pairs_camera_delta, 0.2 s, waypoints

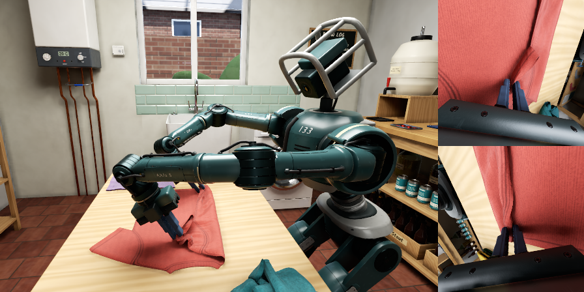R -73 159 988, 58 76 30, -80 60 3, 11. L -113 228 688, 49 82 30, 87 -46 -16, 9. Base. Camera 1230, 1 -97 -26

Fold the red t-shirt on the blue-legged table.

R: position x=-14 y=-3 z=-3 rotation rx=-1.6 ry=-2.9 rz=+10.8 grip=+16 | L: position x=-16 y=-2 z=-2 rotation rx=-1.4 ry=-2.0 rz=+7.9 grip=+18 | base forward=+0 left=+0 turn_left=+0.0
